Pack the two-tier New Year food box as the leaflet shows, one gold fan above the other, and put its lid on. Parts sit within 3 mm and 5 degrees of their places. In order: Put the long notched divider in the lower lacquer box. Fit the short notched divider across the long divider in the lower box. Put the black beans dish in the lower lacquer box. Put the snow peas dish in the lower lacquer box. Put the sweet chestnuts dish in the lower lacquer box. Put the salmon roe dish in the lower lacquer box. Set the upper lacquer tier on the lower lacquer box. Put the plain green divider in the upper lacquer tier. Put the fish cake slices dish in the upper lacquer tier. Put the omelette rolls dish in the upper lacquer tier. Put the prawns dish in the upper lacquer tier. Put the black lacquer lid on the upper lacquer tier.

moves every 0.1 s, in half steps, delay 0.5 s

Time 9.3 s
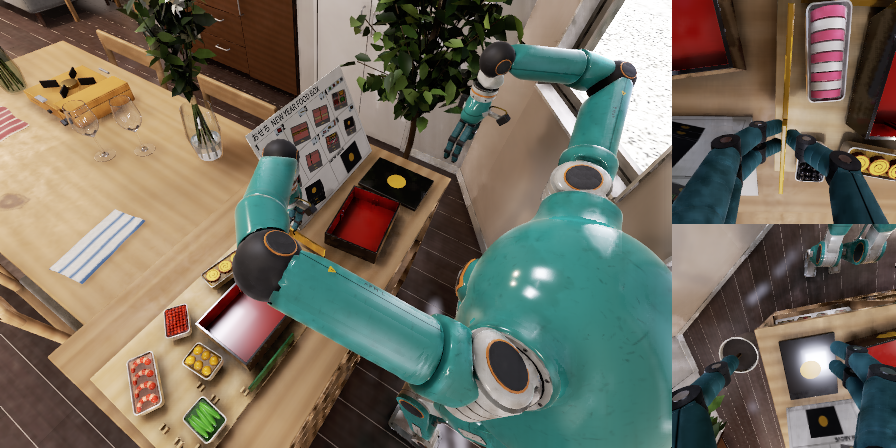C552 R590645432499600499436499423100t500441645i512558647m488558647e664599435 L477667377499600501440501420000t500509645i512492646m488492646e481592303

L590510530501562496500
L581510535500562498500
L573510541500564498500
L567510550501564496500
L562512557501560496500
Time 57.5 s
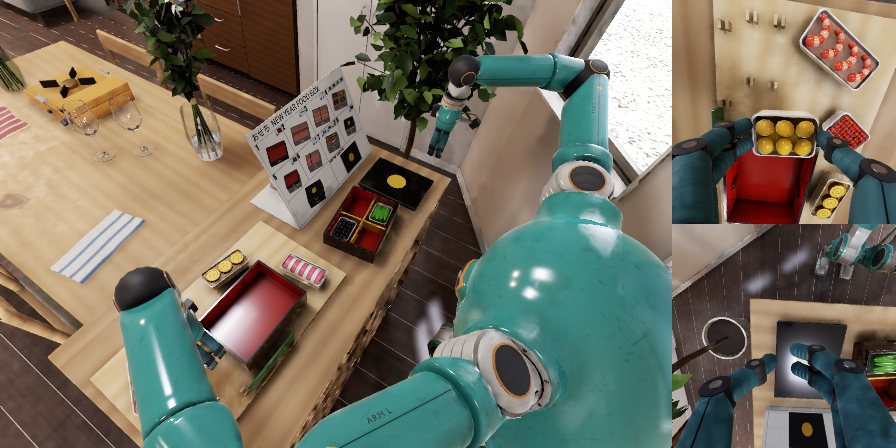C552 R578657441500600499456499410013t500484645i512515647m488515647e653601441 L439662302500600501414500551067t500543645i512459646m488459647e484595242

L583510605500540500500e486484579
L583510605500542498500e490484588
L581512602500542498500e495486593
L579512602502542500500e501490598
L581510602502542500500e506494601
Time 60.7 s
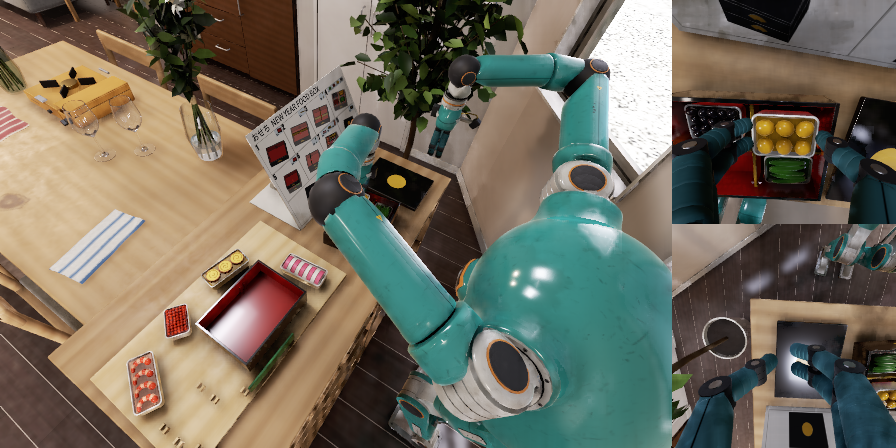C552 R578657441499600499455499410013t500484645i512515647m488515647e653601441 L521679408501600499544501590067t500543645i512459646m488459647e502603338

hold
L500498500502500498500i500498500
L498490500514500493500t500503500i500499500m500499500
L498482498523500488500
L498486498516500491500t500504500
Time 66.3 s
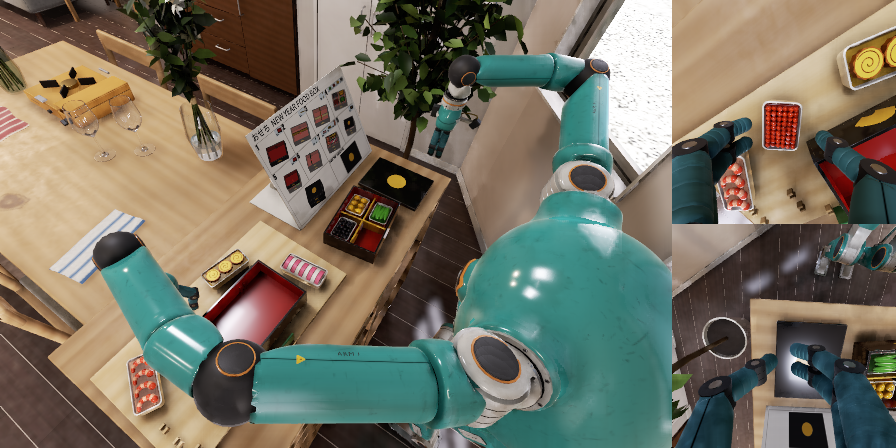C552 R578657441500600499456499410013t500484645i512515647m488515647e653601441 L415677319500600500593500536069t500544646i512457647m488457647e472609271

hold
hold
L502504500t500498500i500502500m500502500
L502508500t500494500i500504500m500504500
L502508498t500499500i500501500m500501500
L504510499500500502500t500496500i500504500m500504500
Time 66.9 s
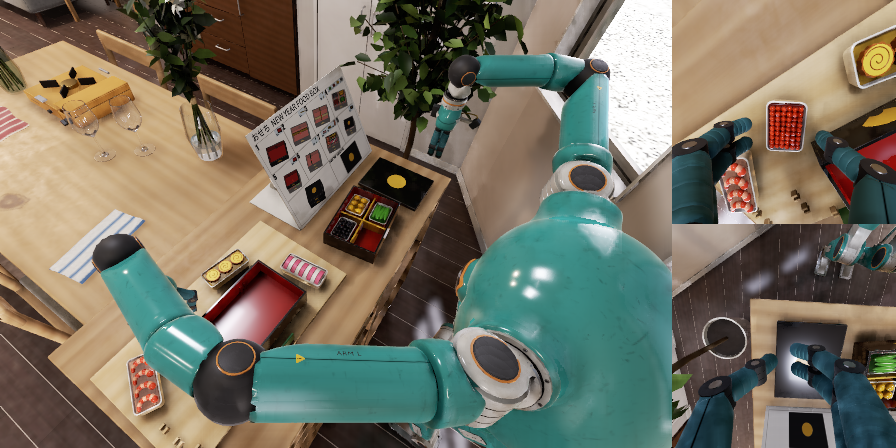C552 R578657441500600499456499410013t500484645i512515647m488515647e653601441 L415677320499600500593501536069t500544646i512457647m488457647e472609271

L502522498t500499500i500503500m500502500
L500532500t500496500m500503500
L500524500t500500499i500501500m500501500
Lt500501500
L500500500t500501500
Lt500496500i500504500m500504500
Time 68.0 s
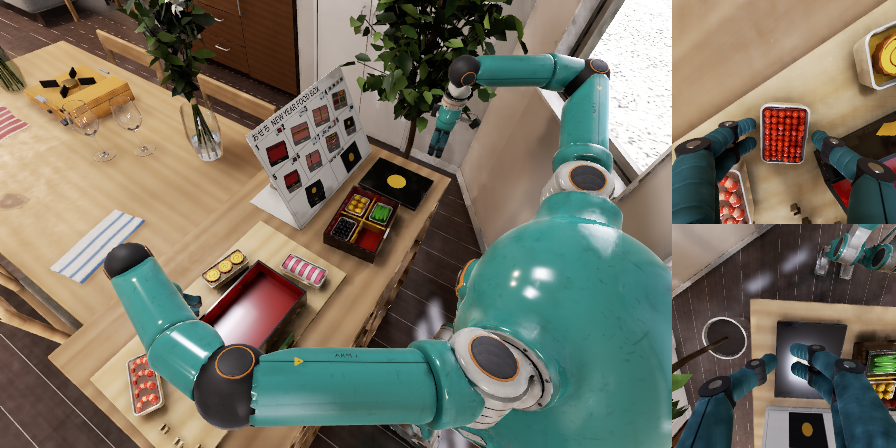C552 R578657441500600499456499410013t500484645i512515647m488515647e653601441 L416683319498600500593502536058t500538645i512463647m488463647e472611271

Lt500498500i500501500m500501500
Lt500492499i500501499m500501499
Lt500489498i500504499m500503499
Lt500490498i500506499m500505499
Li500508499m500508499
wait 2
L500488500m500507499
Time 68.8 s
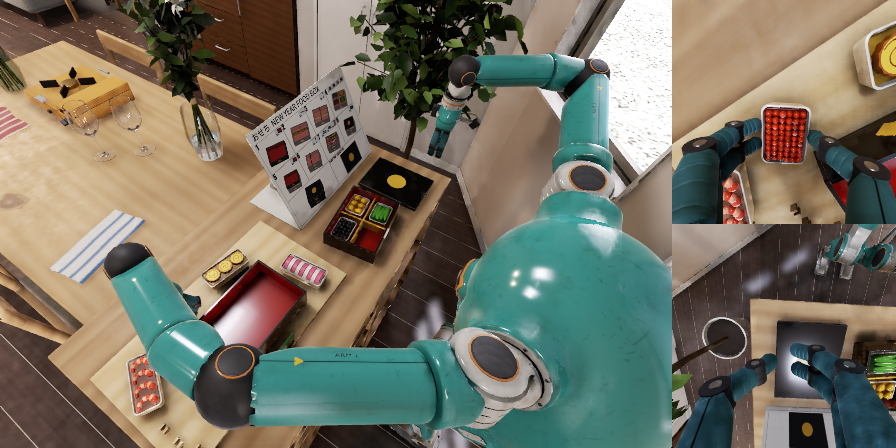C552 R578657441500600499456499410013t500484645i512515647m488515647e653601441 L416683319498600500593502536048t500533645i512468647m488467646e472611271

L500474500
L500450500
L505430503500502500500
L531424517500506500500
L563434533500512500500
L588458548500520500500
L603486556500522500500e506478489
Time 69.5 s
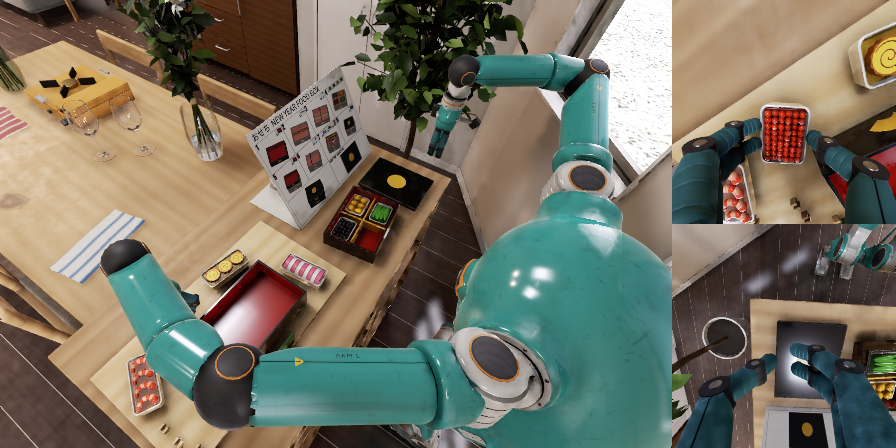C552 R578657441500600499456499410013t500484645i512515647m488515647e653601441 L416677319498600500593502536047t500533645i512468647m488468647e473609270

L609500559500522498500e506478499
L612502559500524498500
L612500561500524498500
L610500561500524500500
L610500559500524500500
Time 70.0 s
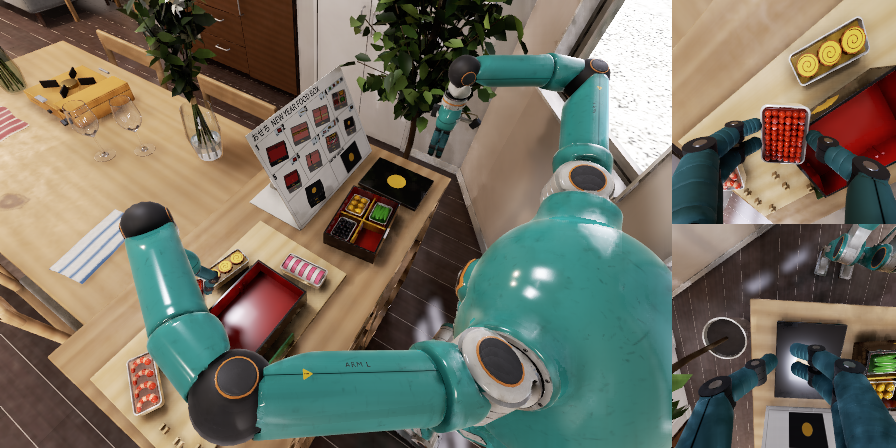C552 R578657441500600499456499410013t500484645i512515647m488515647e653601441 L434664330498600500597502523047t500533645i512468647m488468647e475601266

L610500559500524498500e502486549
L610498561500522498500
L610500561500522500500
L610500559500524500500
L610500559500524498500e516488581
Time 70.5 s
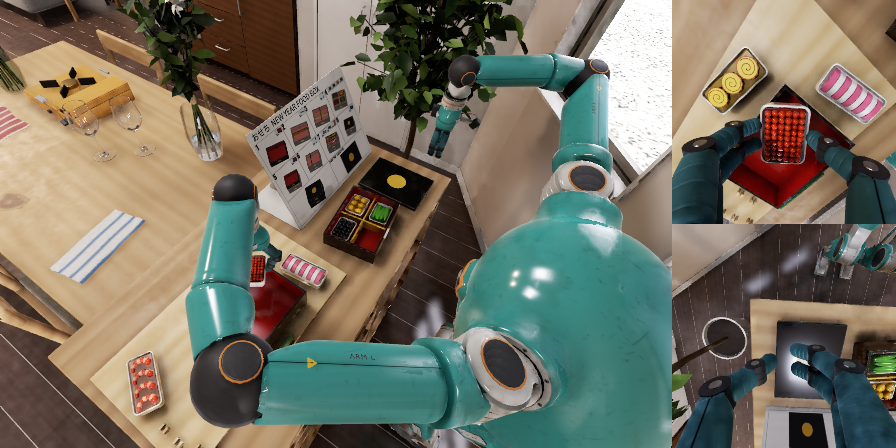C552 R578657441500600499456499410013t500484645i512515647m488515647e653601441 L465664346497600501600503500047t500533645i512468647m488468647e475598272

L610500559500524498500
L610500561500524500500
L608502561500522500500
L605504558500522498500e541498590
L581522543500518498500
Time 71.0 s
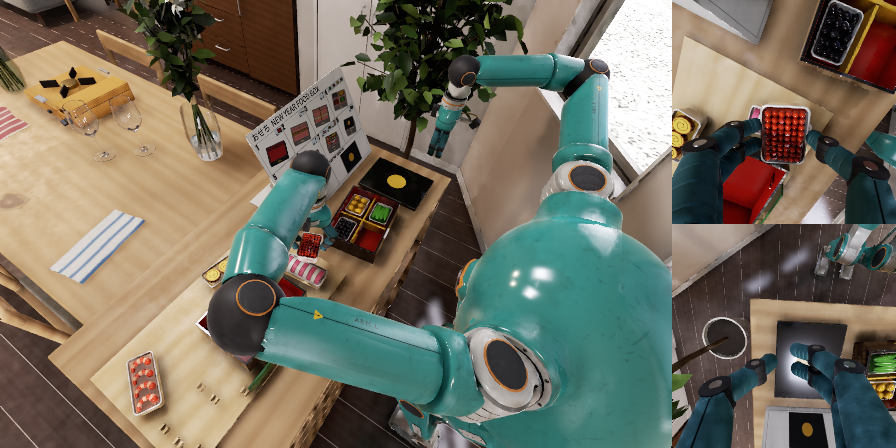C552 R578657441500600499456499410013t500484645i512515647m488515647e653601441 L495664363498600501598502478047t500533645i512468647m488468647e477595291

L552538527500510500500
L522530513502504500500
hold
hold
hold
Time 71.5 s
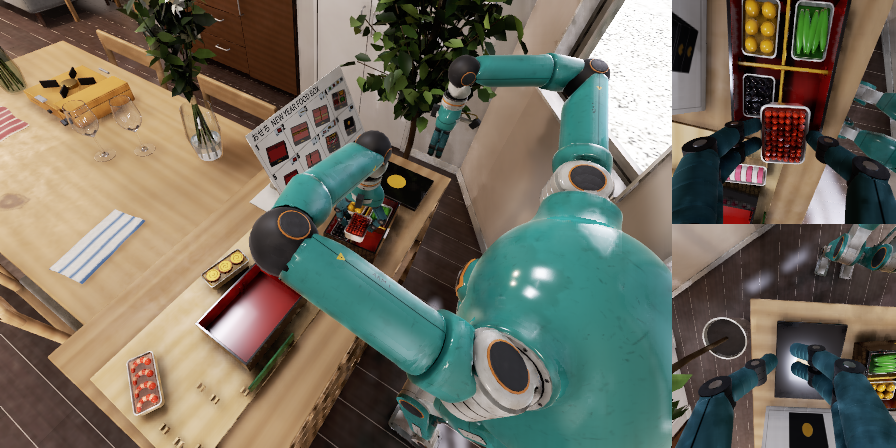C552 R578657441500600499456499410013t500484645i512515647m488515647e653601441 L523666379498600501591502458047t500533645i512468647m488468647e486594315

hold
L500500500
hold
hold
L500514502495500495500
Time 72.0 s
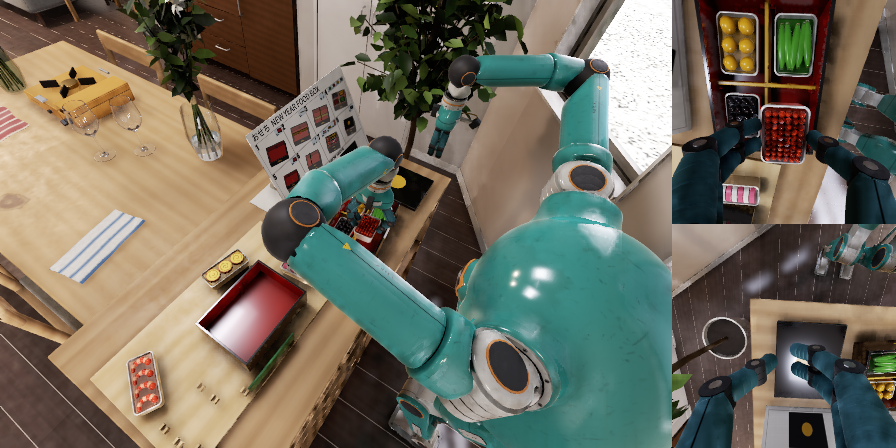C552 R578657441500600499456499410013t500484645i512515647m488515647e653601441 L526670381498600502590502457047t500533645i512468647m488468647e487596318

L499528504491502492500
L500534502
L500530500498500498500
L500528500
L500528500t500493499i500505499m500505499
L500518500t500498500i500502500m500502500
Lt500501500i500499500m500499500
Lt500503500i500498500m500498500
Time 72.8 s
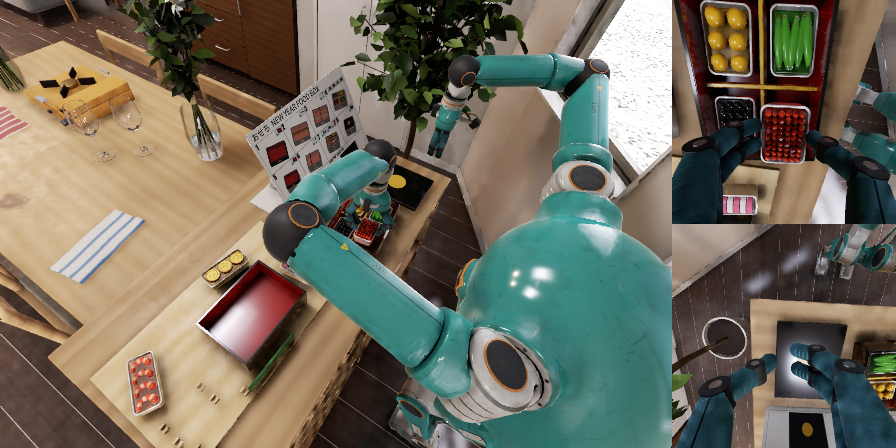C552 R578657441500600499456499410013t500484645i512515647m488515647e653601441 L526676381502600498590497456047t500533645i512468647m488468647e487602320

hold
hold
L502498498498500500500t500503500
L500490500494500489500t500504500
L498484502490500478500
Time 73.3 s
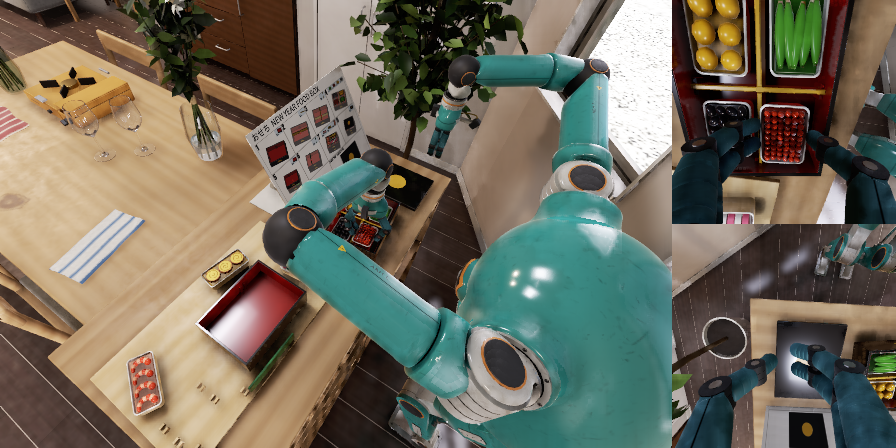C552 R578657441500600499456499410013t500484645i512515647m488515647e653601441 L526681381502600498590497456049t500533645i512466647m488466647e486604320

L498488502493500484500t500505501
Lt500501501
hold
L500500500500500500500
Lt500499500
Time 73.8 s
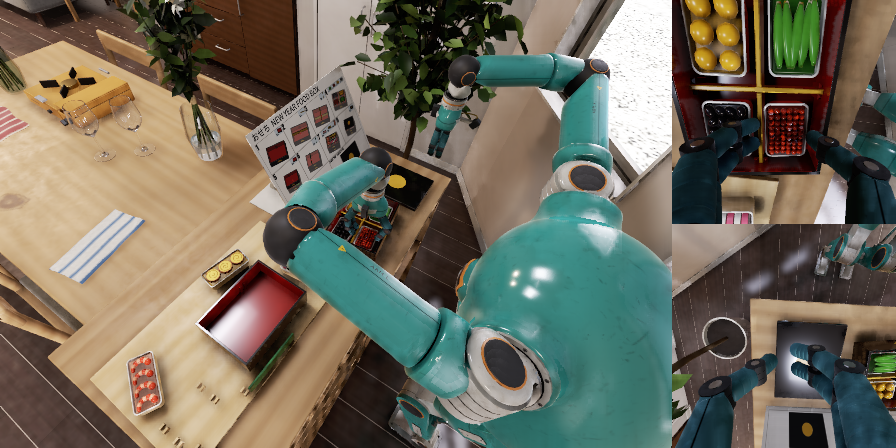C552 R578657441500600499456499410013t500484645i512515647m488515647e653601441 L526679381508600495590490457052t500534645i512466647m488465647e485606320

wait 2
L507500493499498494500
L515500489498498489500e494500491
L512502490496500487500
L509502496496500489500
L506502499
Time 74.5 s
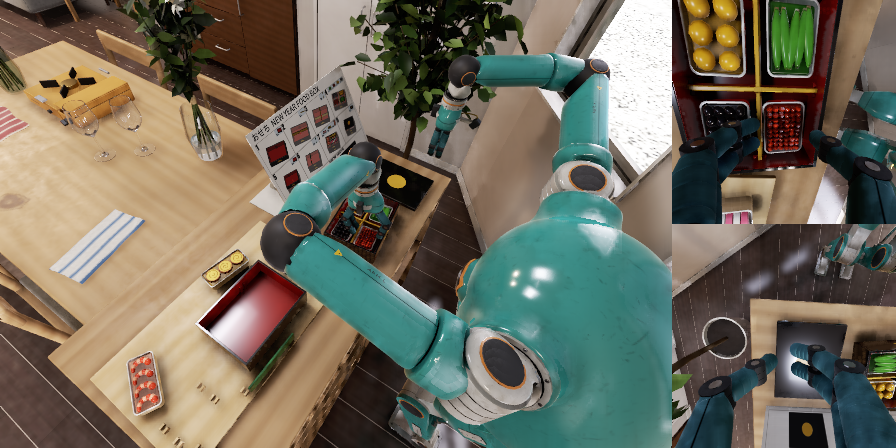C552 R578657441500600499456499410013t500484645i512515647m488515647e653601441 L526678381513599493589485457053t500536646i512466647m488465647e485606320

L509502498498500498500
L509504498
hold
hold
Li500501500
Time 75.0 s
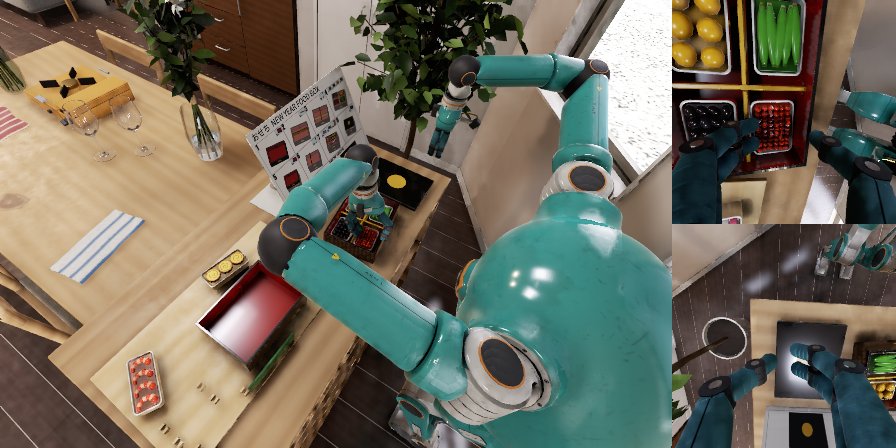C552 R578657441500600499456499410013t500484645i512515647m488515647e653601441 L529678379521597491588477458054t500536646i512465647m488465647e484607318

hold
hold
Li500502500
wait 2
L500492500
L498480500t500501500i500501500m500499500
L494472499i500499500
L489470494500502502500t500504500i500496500m500496500
L480476486502502502500t500503500i500496500
L472484478502502502500t500503500i500496500m500497500
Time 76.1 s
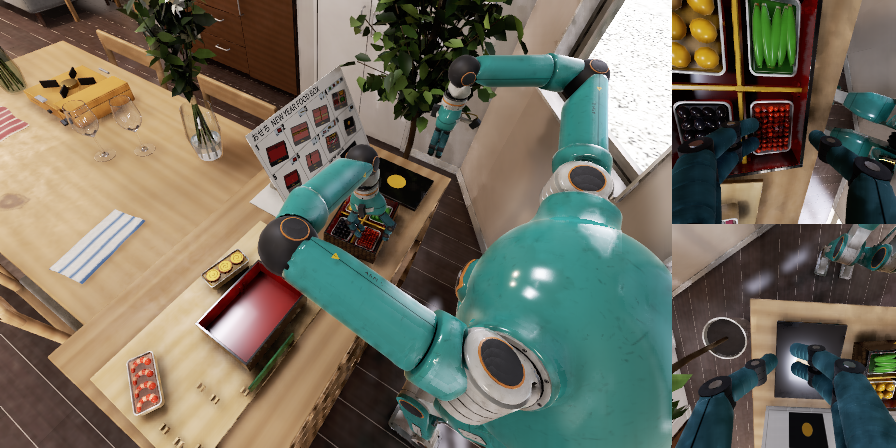C552 R578657441500600499456499410013t500484645i512515647m488515647e653601441 L530678379522597490588476458054t500536646i512465647m488465647e484607318

L461488472501504504500t500504500i500496500m500496500
L452490464501504504500i500496500
L442492456501502504500t500505500i500495500m500495500e477490442
L436494452501502504500i500496500e478490438
L442496456503504505500t500505500i500495500m500495500e481494441
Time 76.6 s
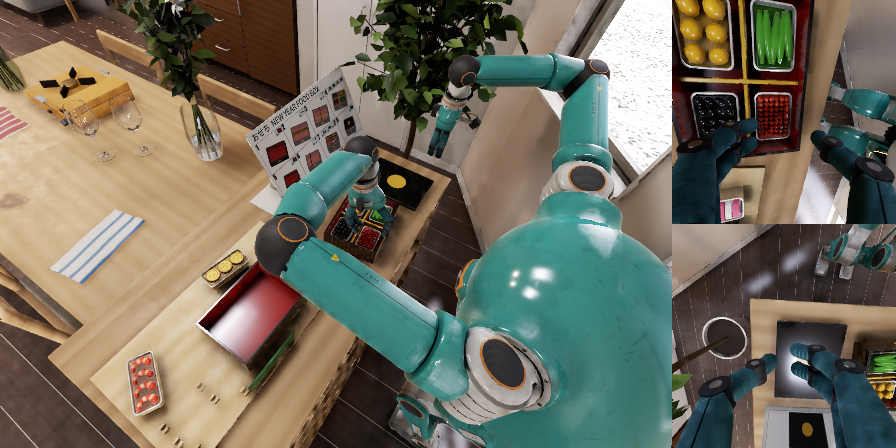C552 R578657441499600499456499410013t500484645i512515647m488515647e653601441 L526672377521597491587477457060t500539646i512463647m488462647e482604314

L449498461503504505500i500496500m500496500e486494448
L452498464501504504500t500505500i500495500m500495500
L452496464501502504500i500496500m500496500
L452500464501502504500t500505500i500494500m500494500
L452498464501504504500i500496500m500496500
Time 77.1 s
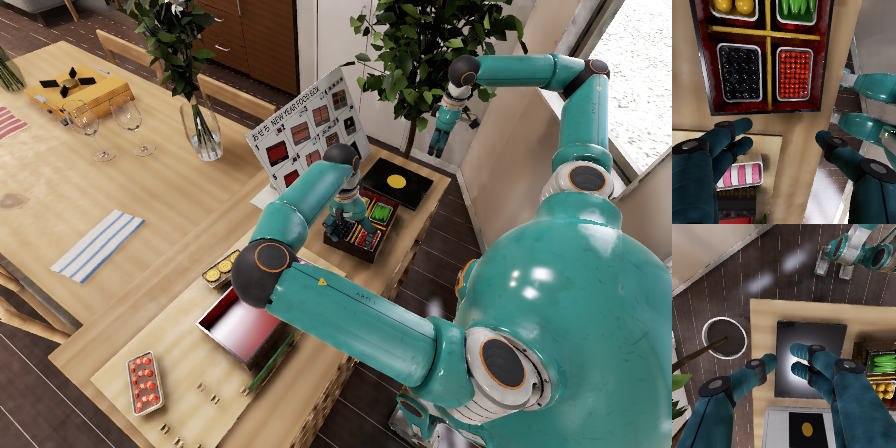C552 R578657441499600499456499410013t500484645i512515647m488515647e653601441 L511669366516598492587482454071t500545646i512457647m488457647e477601298

L452498464501504504500t500506500i500494500m500494500
L452498464501502504500t500503500i500497500m500497500
L452498464501502504500t500506500i500495500m500495500e499496455
L452498464503504505500t500503500i500497500m500497500e501496455
L452496466503504505500t500506500i500494500m500494500e501498453
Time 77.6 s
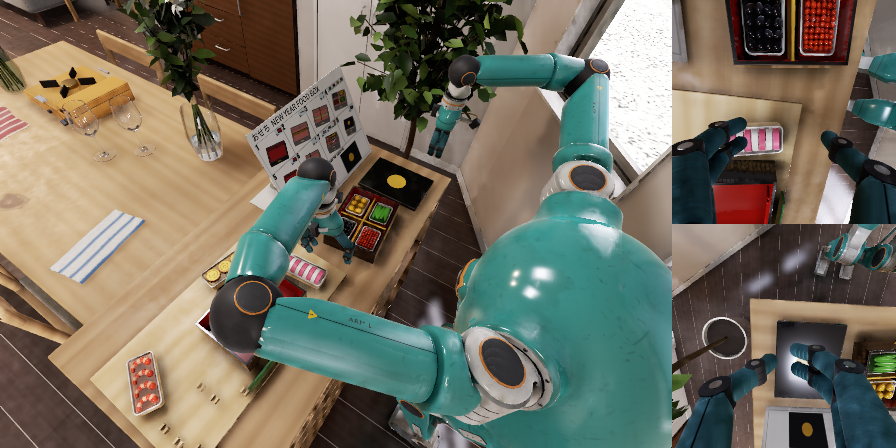C552 R578657441499600499456499410013t500484645i512515647m488515647e653601441 L498669356512599494586487451085t500551646i512450647m488449647e474601285

L452496464t500503500i500497500m500497500e502498458
L451498461502502502500t500506500i500494500m500494500
L447500461503504505500t500503500i500497500m500497500
L441500458503504505500t500506499i500494499m500494499
L440502455501502504500t500503499i500497499m500497499
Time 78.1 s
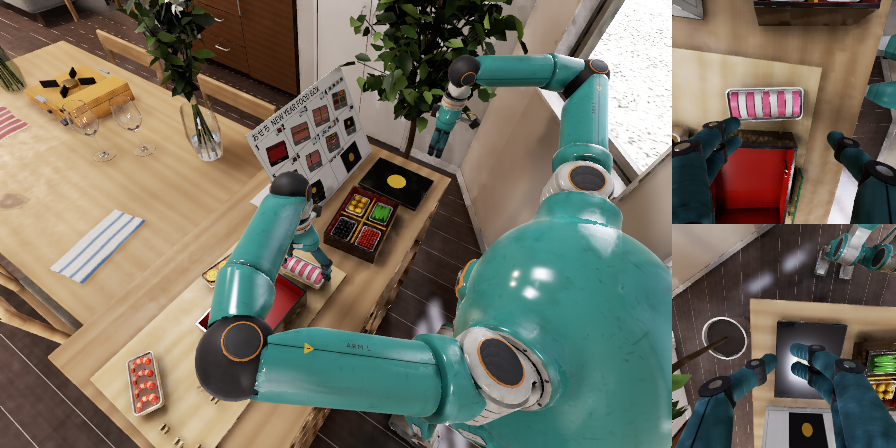C552 R578657441500600499456499410013t500484645i512515647m488515647e653601441 L484668345508600496585491448097t500558646i512444647m488444647e474601272

L447504459501502504500t500506500i500494500m500494500
L456508467503504505500t500502500i500497500m500497500
L464512474503504505500t500505500i500494500m500494500
L473514480501502504500t500502500i500498500m500498500
L484518487t500506500i500495500m500495500
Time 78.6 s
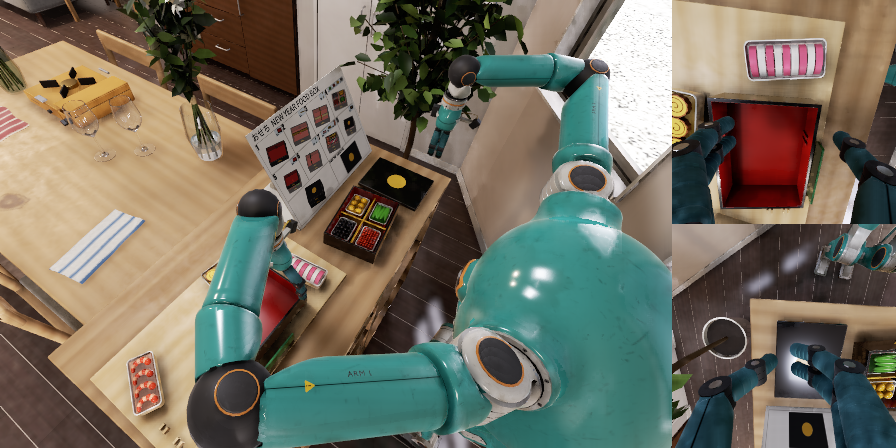C552 R578657441499600499456499410013t500484645i512515647m488515647e653601441 L469668334504600498584495446112t500565646i512437647m488436647e476602260

L491520492i500496500
L496512497m500497500
hold
hold
hold
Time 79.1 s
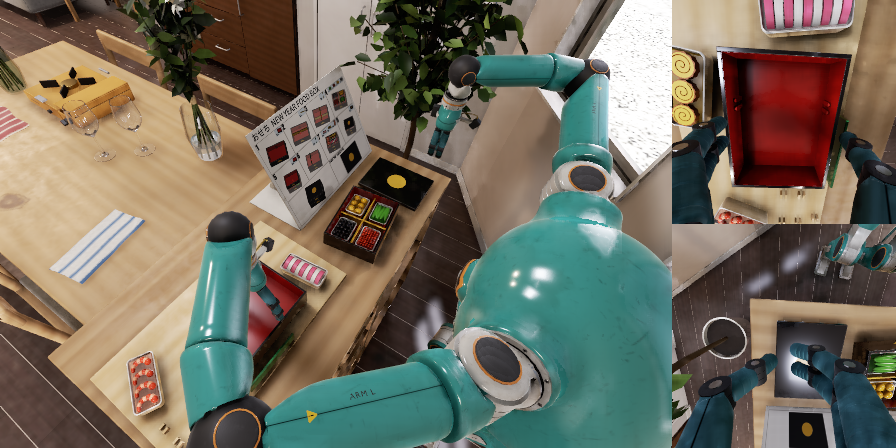C552 R578657441499600499456499410013t500484645i512515647m488515647e653601441 L459671326500600500583499444124t500571645i512430646m488430646e477603254

Lt500501499i500499499m500499499
Lt500508495i500491496m500491496
Lt500518488i500481489m500481489
Lt500523483i500476485m500476485
Lt500518485i500481486m500480486
hold
Li500495496m500495496
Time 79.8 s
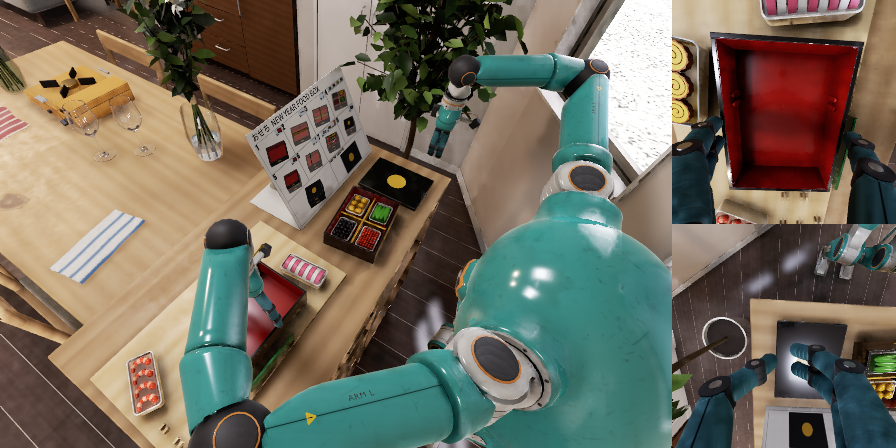C552 R578657441500600499456499410013t500484645i512515647m488515647e653601441 L459673325500600499583499444126t500576645i512425646m488425646e477604254

hold
hold
L500502500502500500500t500499501i500501501m500501501
L500504500t500495505i500505504m500505504
L500506500i500506504m500506504
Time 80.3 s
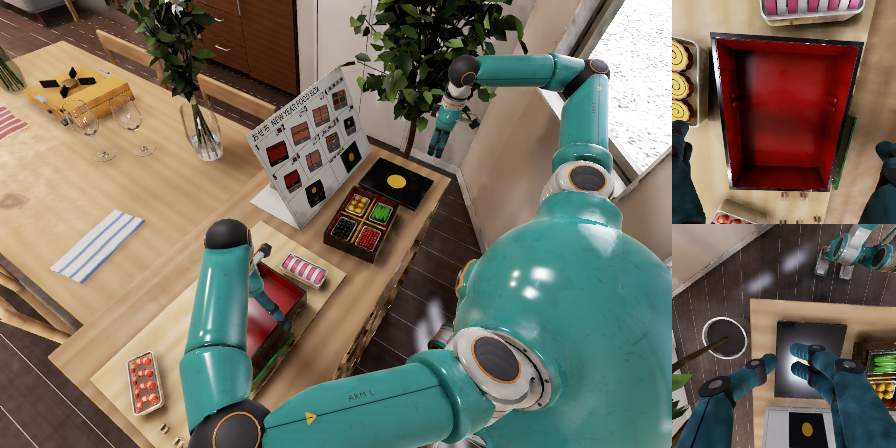C552 R578657441500600499456499410013t500484645i512515647m488515647e653601441 L459673326500600499583499444126t500601626i512400630m488398629e477604254

L500506500t500496504
L500506500t500496503i500503501m500503501e502492500
L500504500t500495504i500504501m500504501e502492500
L500504500502500502500t500495504i500504502m500504502
L500508500t500496503i500505503m500505503
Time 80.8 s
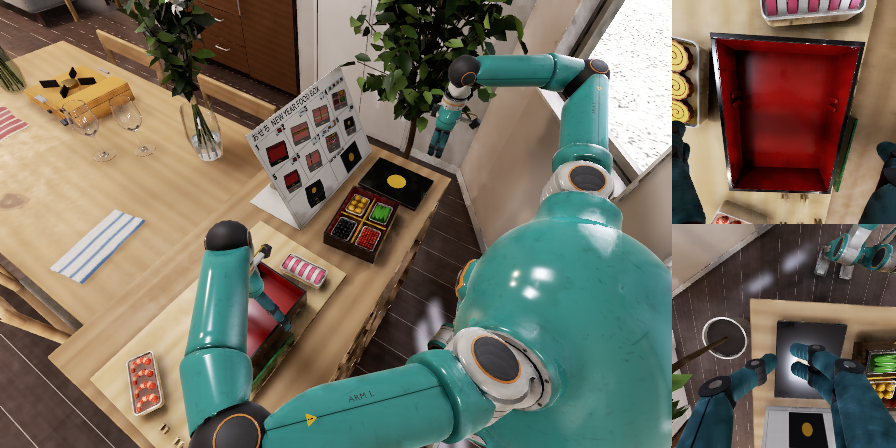C552 R578657441500600499456499410013t500484645i512515647m488515647e653601441 L459674326500600500583500444126t500598630i512402632m488401632e477604253

L500520500t500498501i500503502m500503502
L500532500t500493504i500507504m500507504
L500524500t500499501i500502501m500502501
Lt500493504i500506503m500507503
Lt500502499i500499500m500499500
